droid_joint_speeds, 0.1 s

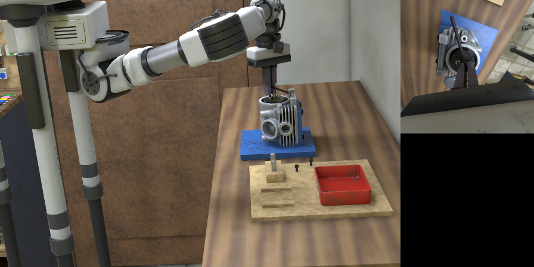R joints 33 108 -84 113 109 -89 139, 638 189 166, -1 0 -100, -86 -51 1, 4. Torso joints 642. Base. Camera 628 -1573 657, -10 94 -32, 99 8 -8

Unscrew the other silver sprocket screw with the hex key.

[-0.04, -0.01, -0.02, -0.07, 0.06, -0.05, -0.04, 0.83, 0.000, 0.000, 0.000, 0.00]
